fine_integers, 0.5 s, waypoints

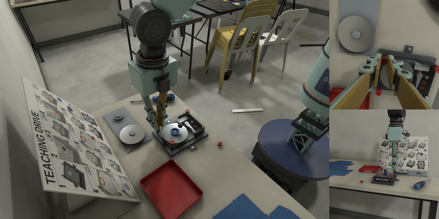R 949 -226 855, 0 0 -100, -100 -3 0, 14. Base. Camera 1180 197 1360, -39 -62 -68, -84 55 -3
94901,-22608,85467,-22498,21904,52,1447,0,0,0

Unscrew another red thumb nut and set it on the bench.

94889,-22596,85449,-29407,10990,-57,784,-10,9,-2
